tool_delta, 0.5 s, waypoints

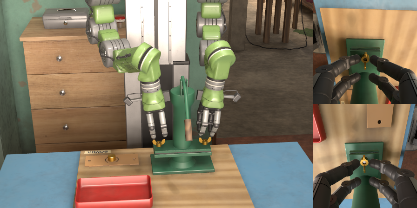R 0 727 1427, 14 99 1, -6 -1 100, 14, tips 18 -15 147, 18 15 146, -18 15 146, -18 -15 146. L 151 728 1438, -14 99 -1, 7 0 -100, 14, tips 18 15 147, 18 -15 147, -18 -15 147, -18 15 146. Base. Camera 864, 0 40 91, 100 1 0

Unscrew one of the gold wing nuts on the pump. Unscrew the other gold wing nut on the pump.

R502500512501500499499t500502500i500500500m500499500r500501500 L499500510500500500499t500498500i500501500m500501500r500499500 B500500500
